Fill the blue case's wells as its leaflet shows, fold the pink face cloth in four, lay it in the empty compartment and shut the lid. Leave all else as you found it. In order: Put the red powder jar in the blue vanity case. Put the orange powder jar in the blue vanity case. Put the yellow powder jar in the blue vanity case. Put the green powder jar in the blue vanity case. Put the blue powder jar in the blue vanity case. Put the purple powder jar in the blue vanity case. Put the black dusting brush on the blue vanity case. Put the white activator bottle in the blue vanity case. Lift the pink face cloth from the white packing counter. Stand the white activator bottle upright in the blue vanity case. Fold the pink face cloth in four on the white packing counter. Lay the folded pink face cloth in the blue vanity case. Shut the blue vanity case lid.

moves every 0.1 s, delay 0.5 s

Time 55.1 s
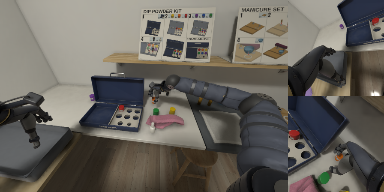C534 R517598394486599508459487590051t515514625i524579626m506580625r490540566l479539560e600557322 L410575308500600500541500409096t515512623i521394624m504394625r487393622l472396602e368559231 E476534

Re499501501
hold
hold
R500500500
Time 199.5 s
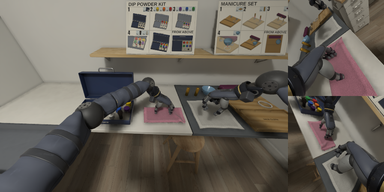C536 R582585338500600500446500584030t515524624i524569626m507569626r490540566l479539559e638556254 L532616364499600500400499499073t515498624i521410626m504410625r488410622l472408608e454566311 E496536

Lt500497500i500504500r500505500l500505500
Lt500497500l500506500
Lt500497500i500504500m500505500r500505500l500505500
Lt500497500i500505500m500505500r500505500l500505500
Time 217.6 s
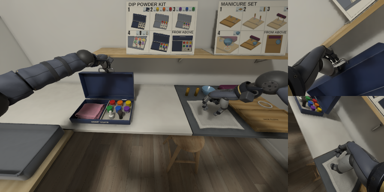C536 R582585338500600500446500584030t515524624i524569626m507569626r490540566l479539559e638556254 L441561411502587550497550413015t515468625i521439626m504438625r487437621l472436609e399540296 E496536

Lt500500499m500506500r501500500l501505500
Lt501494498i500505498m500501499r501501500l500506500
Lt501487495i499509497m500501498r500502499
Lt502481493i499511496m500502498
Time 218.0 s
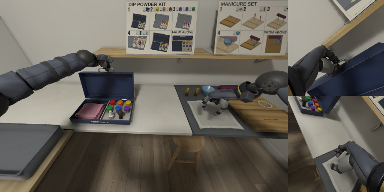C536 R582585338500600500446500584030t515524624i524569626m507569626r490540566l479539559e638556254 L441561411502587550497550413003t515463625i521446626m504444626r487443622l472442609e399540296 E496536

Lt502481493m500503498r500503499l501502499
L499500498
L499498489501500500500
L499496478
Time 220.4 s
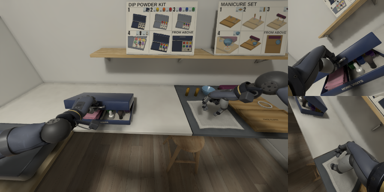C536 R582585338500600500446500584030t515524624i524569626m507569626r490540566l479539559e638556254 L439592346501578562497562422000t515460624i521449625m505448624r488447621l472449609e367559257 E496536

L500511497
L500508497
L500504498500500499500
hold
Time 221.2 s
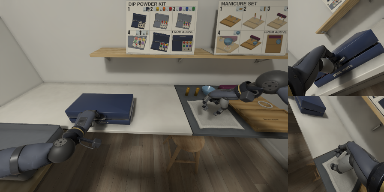C536 R582585338500600500446500584030t515524624i524569626m507569626r490540566l479539559e638556254 L439605342501577564497564423000t515460624i521449626m505449623r488447621l472449609e367564256 E496536

Lt500502500i500498500m500498500r500498500l499498500
Lt500503500i500497500m500496500r500496500l500497500
Lt500504500i500497500m500496500r500496500l499496500
Lt500506500i500489500m500491501r500493500l500487500
Li500492499m500494501r500495500
Lm499493502l500491500
Lm499493502l501497500
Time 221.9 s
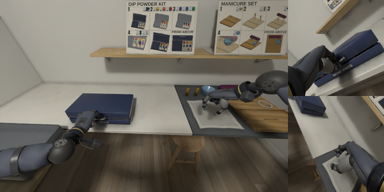C536 R582585338500600500446500584030t515524624i524569626m507569626r490540566l479539559e638556254 L439605342501577564497564423001t515462624i521446626m505446624r487445621l472448609e367564256 E496536

L499499501m499492502l501500500
L499493496i500501501m499492503l500501500
L498486492m500495502
L498480492496500500500i500501500
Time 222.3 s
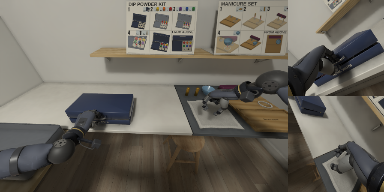C536 R582585338500600500446500584030t515524624i524569626m507569626r490540566l479539559e638556254 L439605341502577564497564423013t515468624i521438625m505442623r487438621l472436609e367564256 E496536

L496476494491500500500t500499500i500501500r500501500l500501500
L494475499486500501500m500503500
L493477505483500501500m500501500l500501500
L494481512482500501500t500495499i500503499m500502499l500501500e503479509
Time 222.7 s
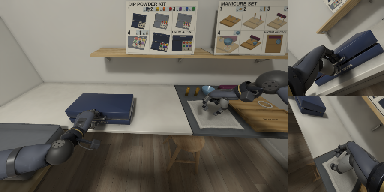C536 R582585338500600500446500584030t515524624i524569626m507569626r490540566l479539559e638556254 L439604340502577564497564423017t515468624i521437626m504435626r487438621l473435609e367563255 E496536

L495486518483500500500t500499500i500501500m500502500e505481516
L495492525484500500500t500501500m500502500e508484522
L496499529485500500500i500499500
L497505529488500500500
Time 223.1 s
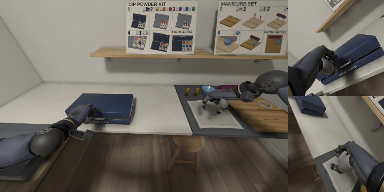C536 R582585338500600500446500584030t515524624i524569626m507569626r490540566l479539559e638556254 L436593338501587549497549413015t515468624i521438626m504437626r487438621l472436609e365556251 E496536

L497509525491500500500
L498512515495500501500
L499513505
L500512501500500500500
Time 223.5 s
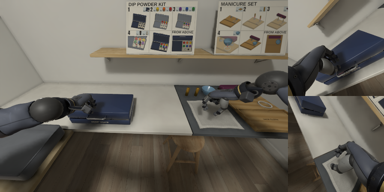C536 R582585338500600500446500584030t515524624i524569626m507569626r490540566l479539559e638556254 L434590348501597526497526404013t515467624i521439626m504439626r487439621l473437609e369549261 E496536

L500510500
L500512500
L499514501
L499512501t501501501
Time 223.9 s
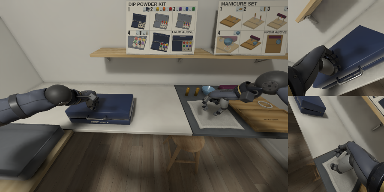C536 R582585338500600500446500584030t515524624i524569626m507569626r490540566l479539559e638556254 L433594354500598517496517402013t515467624i521439625m504439626r487439621l473437609e372548267 E496536

hold
hold
Lt501504502
L499508501t501505502
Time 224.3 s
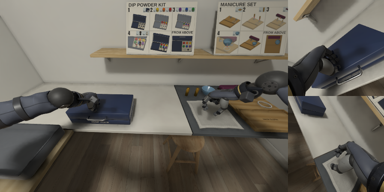C536 R582585338500600500446500584030t515524624i524569626m507569626r490540566l479539559e638556255 L433596355501598518496518402012t514466624i521439625m504439626r487439621l473437609e372550268 E496536

L499499501
L498489500t501509502i500498500m500498500r500498500l500498500
L496479497499500500500e499490496
L493474494498500500500t500503499i500497500m500497500r500497500l500497500e498486493
L490478493497500500500t500501499i500496500m500496500r500496500l500496500e498491493
L490485494496500500500t500500499i500498500m500497500r500498500l500498500e498495494
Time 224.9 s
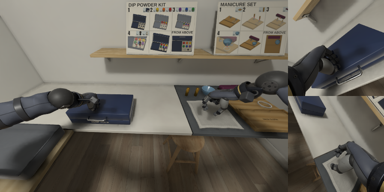C536 R582585338500600500446500584030t515524624i524569626m507569626r490540566l479539559e638556255 L433596355501598518496518402010t515464624i521439625m504439626r487439621l473437609e372550268 E496536

L490488495496500500500t499503500i500495500m500495500r500496500l500496500
L489488495496500500500
L489487494496500500500t500505500i500495500m500495500r500494500l500494500
L490487494496500501500t500503500m500498500r500497500l500497500
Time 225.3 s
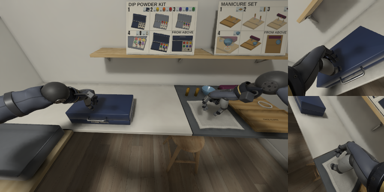C536 R582585338500600500446500584030t515524624i524569626m507569626r490540566l479539559e638556254 L431588353501599515496515401021t516472625i521436625m504436625r487436621l473434609e371546265 E496536

L490488494495500501500t500506500i500495500m500495500r500495500l500495500
L490488495496500500500t500503500i500497500m500497500r500497500l500497500
L490489495496500500500t500505500i500495500m500495500r500495500l500495500
L491490495496500500500
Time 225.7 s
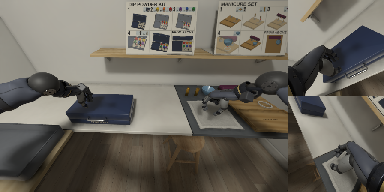C536 R582585338500600500446500584030t515524624i524569626m507569626r490540566l479539559e638556254 L427583350501600510496510401027t515474625i521432625m504432625r487432621l473430609e370545262 E496536

L495494497
hold
L500500500
hold
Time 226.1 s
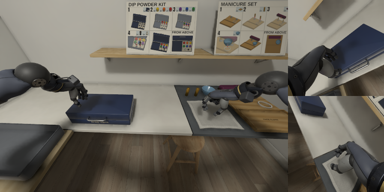C536 R582585338500600500446500584030t515524624i524569626m507569626r490540566l479539559e638556254 L422577347500600503496503400038t515480625i521426625m504426626r487426621l473424609e370543260 E496536

hold
hold
hold
hold
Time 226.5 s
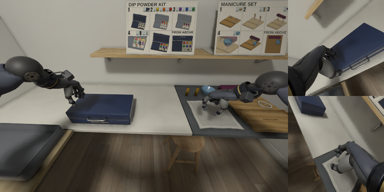C536 R582585338500600500446500584030t515524624i524569626m507569626r490540566l479539559e638556254 L421575346500600500496500400044t515483625i521423625m504424626r487423621l473421609e369543260 E496536

hold
hold
hold
hold
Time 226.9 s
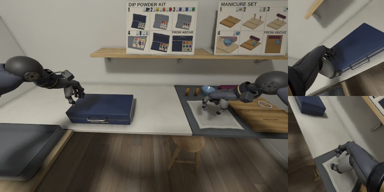C536 R582585338500600500446500584030t515524624i524569626m507569626r490540566l479539559e638556254 L420575346500600500496500400044t515483625i521423625m504424626r487423621l473421609e369543260 E496536

hold
hold
hold
hold
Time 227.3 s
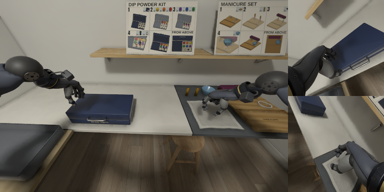C536 R582585338500600500446500584030t515524624i524569626m507569626r490540566l479539559e638556254 L420575346500600500496500400044t515483625i521423625m504424626r487423621l473421609e369543260 E496536

done
